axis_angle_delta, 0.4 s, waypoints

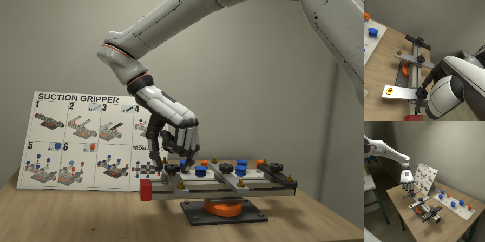R 572 51 133, 0 0 -100, -73 -69 0, 25, tips 21 34 176, 21 99 178, 9 62 102, -14 58 90, -30 55 84. Base. Camera -34 497 363, 78 -60 -16, -60 -80 6

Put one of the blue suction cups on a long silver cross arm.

position: 1.3 -1.3 3.3; rotation: 0.00 0.00 1.00 8.8; gripper: 3.3; thumb: 0.1 -0.6 0.0; index: 0.0 0.6 0.0; middle: 0.0 0.0 0.3; ring: 0.0 0.0 0.3; little: 0.0 0.0 0.0
base: 0.0 0.0 0.0
